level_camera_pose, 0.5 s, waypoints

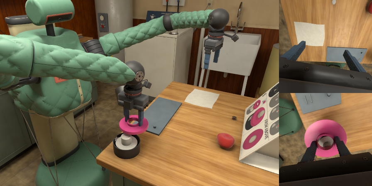R -25 484 684, 0 100 0, 87 0 -49, 53. L 353 337 962, 0 100 0, -63 0 -78, 110. Camera 1375, 0 46 89, 100 0 0
R494621421500600500587500451053 L588584490500600500437500422110

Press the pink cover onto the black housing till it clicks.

R485621406500600500587500451043 L588584491500600500437500422110
